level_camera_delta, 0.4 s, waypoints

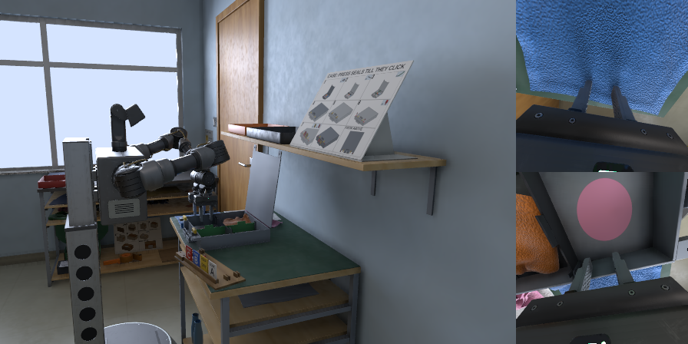R -256 555 1810, 0 100 0, -94 0 -35, 38. L -316 583 1982, 0 100 0, -94 0 -35, 36. Base. Camera 1381, 0 17 99, 100 -1 0

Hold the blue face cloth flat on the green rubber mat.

R496503507500501500494 L500504502500500500496
